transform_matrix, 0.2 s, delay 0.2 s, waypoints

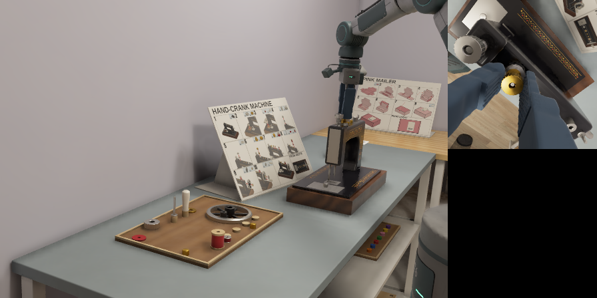R 305 -549 255, 1 0 -100, 10 -100 0, 23. Base. Camera 498 1157 521, 10 -97 -23, -99 -11 5
matrix: 0.995 0.095 0.006 0.305 0.095 -0.995 0.004 -0.549 0.006 -0.004 -1.000 0.255; gripper: 0.023
base: 0.000 0.000 0.000

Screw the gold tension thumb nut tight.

matrix: 0.675 -0.737 0.000 0.295 -0.737 -0.675 0.006 -0.544 -0.005 -0.005 -1.000 0.256; gripper: 0.018
base: 0.001 0.000 0.000
